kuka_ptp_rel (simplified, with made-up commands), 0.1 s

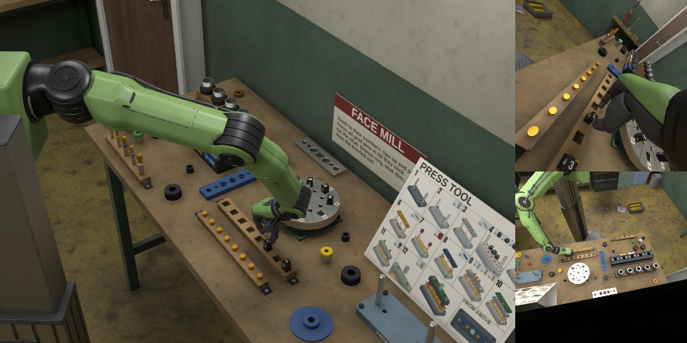R joints -61 76 71 40 39, 195 -552 872, 8 -7 -99, 76 65 2, 14, tips 15 26 124, 15 68 126, 6 43 74, -10 40 66. Torso joints 829. Base. Camera -1044 -579 2063, 78 3 -62, 4 -100 -1

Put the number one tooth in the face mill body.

PTP_REL {A1 0.68, A2 -1.16, A3 0.64, A4 -2.03, A5 -0.44}
GRIP(14.4)
